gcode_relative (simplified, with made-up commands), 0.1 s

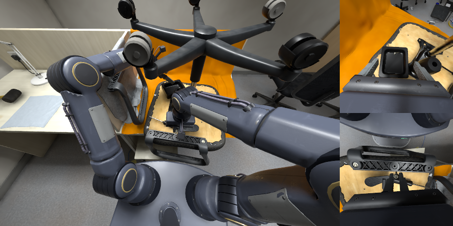R 292 15 165, 2 8 -100, -15 99 7, 14. L 622 105 212, 32 -57 -76, -88 -48 0, 100. Base. Head 9 54. Camera 44 12 648, 57 9 -81, 15 -99 0

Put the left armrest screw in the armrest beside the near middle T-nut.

T1 G91 G1 X-1.8 Y-0.1 Z-3.9 A-1.0 B0.3 C3.6 S0.0
